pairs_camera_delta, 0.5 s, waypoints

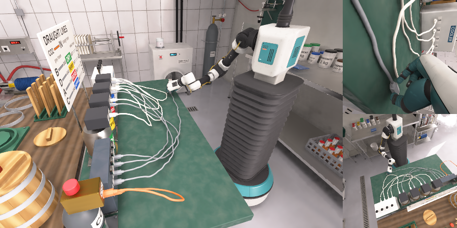R -8 -178 1381, -18 23 96, -96 16 -22, 11, tips 15 29 124, 15 65 125, 7 43 74, -10 40 66, -21 39 60. Base. Camera 1444, -1 -83 -56

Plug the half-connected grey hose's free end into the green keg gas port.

position x=+0 y=+6 z=+3 rotation rx=-0.1 ry=-0.3 rz=+0.1 grip=-4 thumb thumb_x=+0 thumb_y=+4 thumb_z=+0 index index_x=+0 index_y=-4 index_z=+0 middle middle_x=+0 middle_y=+0 middle_z=+0 ring ring_x=+0 ring_y=-1 ring_z=+0 little little_x=+0 little_y=+0 little_z=+0 | base forward=+0 left=+0 turn_left=+0.0
